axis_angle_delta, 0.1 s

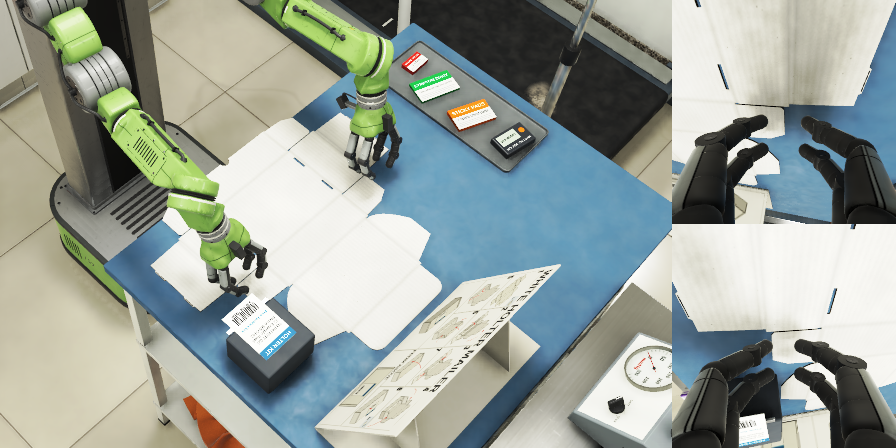R 633 -230 46, 31 16 -94, -5 99 15, 23, tips 18 -20 147, 18 20 146, -18 20 146, -18 -20 146. L 634 141 47, 30 -15 -94, 5 99 -14, 36, tips 18 26 146, 18 -26 147, -18 -26 147, -18 26 147. Base. Camera 1257 -805 1581, -32 43 -84, 73 68 7

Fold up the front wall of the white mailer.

right position: 0.7 -0.3 -1.9; rotation: 0.11 -0.99 0.01 1.6; gripper: 2.3; thumb: 0.0 0.0 0.0; index: 0.0 0.0 0.0; middle: 0.0 0.0 0.0; ring: 0.0 0.0 0.0
left position: 0.6 0.2 -1.9; rotation: -0.15 -0.99 -0.01 1.7; gripper: 3.6; thumb: 0.0 0.0 0.1; index: 0.0 0.0 0.0; middle: 0.0 0.0 0.0; ring: 0.0 0.0 0.0
base: 0.0 0.0 0.0
